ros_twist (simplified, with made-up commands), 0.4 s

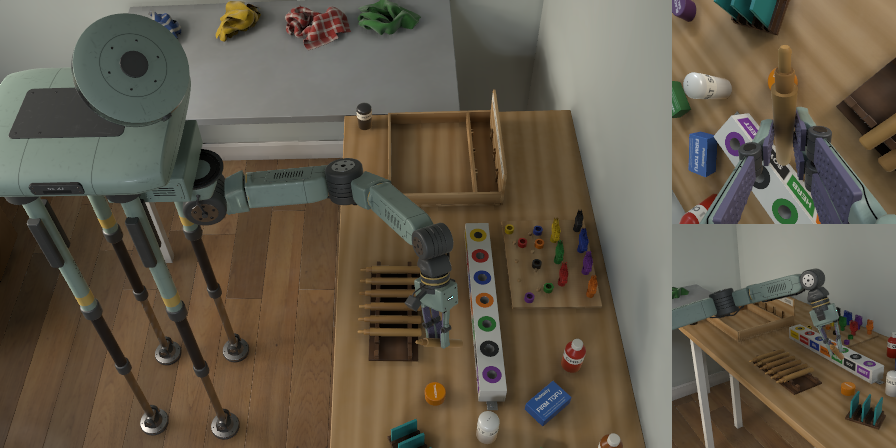R 805 -366 131, 7 -42 -90, -68 64 -36, 19. Base. Camera 718 -1300 1680, -8 63 -77, 100 4 -7

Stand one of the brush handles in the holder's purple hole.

twist: {linear: {x: 0.077, y: -0.025, z: 0.014}, angular: {x: -0.43, y: 0.37, z: 0.42}}
gripper: {position: 0.010}
cmd_vel: {linear: {x: 0.000, y: 0.000}, angular: {z: 0.000}}
